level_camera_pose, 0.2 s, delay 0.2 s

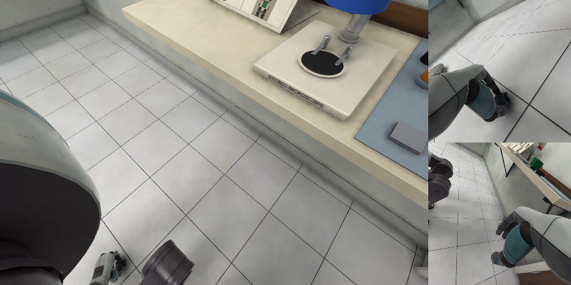R 459 405 -310, 0 100 0, -18 0 98, 48, tips 21 24 153, 34 92 155, 9 92 154. L -422 969 -34, 0 100 0, 38 0 -92, 12, tips 21 -35 153, 24 -81 155, 9 -54 83. Base. Head 43 58. Camera 990, 0 85 53, 100 0 0
R615601173500600500482500598048t500500500i500500500m500500500 L395742242500600500538500408012t500500500i500500500m500500500 B500500500 E500500

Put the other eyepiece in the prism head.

R615601173500600500482500598049m500501500 L395738242500600500538500408000t502479494i503520494m500499496 E499500
